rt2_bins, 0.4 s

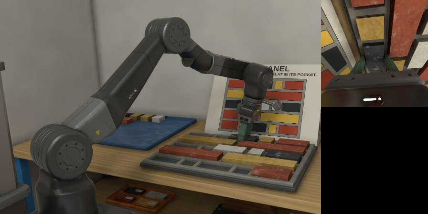R 677 -255 37, 1 24 -97, -100 1 0, 59. Base. Camera -540 -657 440, 83 51 -22, 51 -86 -6

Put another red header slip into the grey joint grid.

0 128 130 141 128 128 128 105 128 128 128
